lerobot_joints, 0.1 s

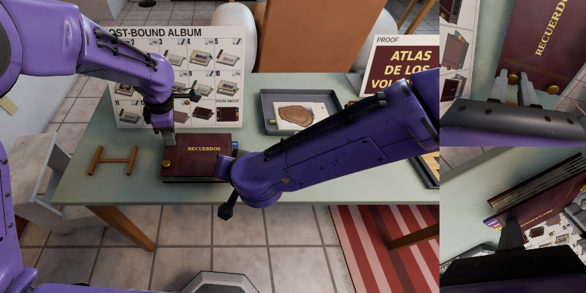R joints 144 7 46 133 46 44 -44, 421 10 63, 59 27 -76, -2 95 32, 0. L joints 148 -6 7 102 16 -54 124, 504 177 63, 0 0 -100, -98 -21 0, 23. Torso joints 657. Base. Head 4 53. Camera 123 5 545, 60 4 -80, 7 -100 0
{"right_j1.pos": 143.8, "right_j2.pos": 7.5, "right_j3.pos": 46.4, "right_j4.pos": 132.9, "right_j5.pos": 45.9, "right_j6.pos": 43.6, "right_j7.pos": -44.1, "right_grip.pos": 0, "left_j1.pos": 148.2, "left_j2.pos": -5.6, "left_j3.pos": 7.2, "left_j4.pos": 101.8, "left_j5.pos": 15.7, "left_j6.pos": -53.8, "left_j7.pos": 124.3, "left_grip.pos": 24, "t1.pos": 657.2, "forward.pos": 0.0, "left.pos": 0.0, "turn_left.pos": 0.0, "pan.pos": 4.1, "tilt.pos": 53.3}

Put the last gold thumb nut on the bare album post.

{"right_j1.pos": 143.4, "right_j2.pos": 7.3, "right_j3.pos": 46.1, "right_j4.pos": 132.6, "right_j5.pos": 45.9, "right_j6.pos": 43.3, "right_j7.pos": -44.3, "right_grip.pos": 0, "left_j1.pos": 147.0, "left_j2.pos": 0.3, "left_j3.pos": 11.2, "left_j4.pos": 101.8, "left_j5.pos": 5.6, "left_j6.pos": -54.0, "left_j7.pos": 102.8, "left_grip.pos": 14, "t1.pos": 656.8, "forward.pos": 0.0, "left.pos": 0.0, "turn_left.pos": 0.0, "pan.pos": 4.1, "tilt.pos": 53.2}
